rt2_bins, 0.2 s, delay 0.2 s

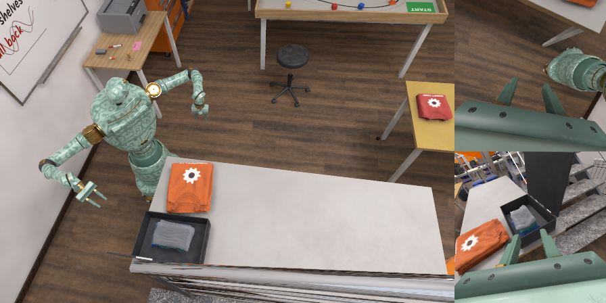R 526 -444 327, 85 23 -47, 26 -97 0, 41. L 403 371 176, 5 -15 -99, -76 -64 6, 51. Base. Camera 1537 -288 1766, -43 32 -85, 70 71 -9

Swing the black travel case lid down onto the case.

0 128 128 128 128 128 128 161 128 128 128 128 128 128 138 134 93 133
